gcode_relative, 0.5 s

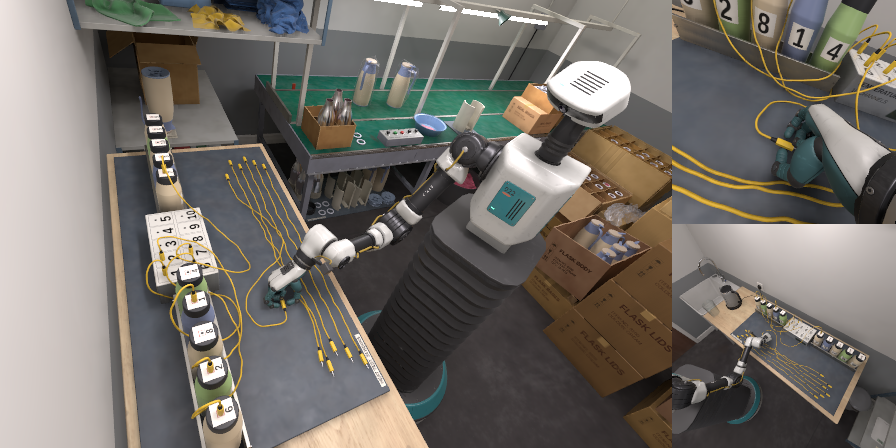R 581 -289 9, 16 30 -94, 90 -44 1, 9, tips 18 30 105, 18 65 107, 7 44 74, -10 40 66, -22 39 59. Base. Camera 984 55 870, -62 -39 -68, -68 71 21

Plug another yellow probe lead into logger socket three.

G91 G1 X-0.4 Y0.0 Z-0.5 A0.0 B0.0 C0.0 S0.0
M100 (thumb) 0.7 10.1 -4.0
M100 (index) 1.4 -8.7 -4.6
M100 (middle) 0.1 -0.5 -3.4
M100 (ring) -0.5 -0.1 -2.7
M100 (little) 0.8 0.0 -2.1
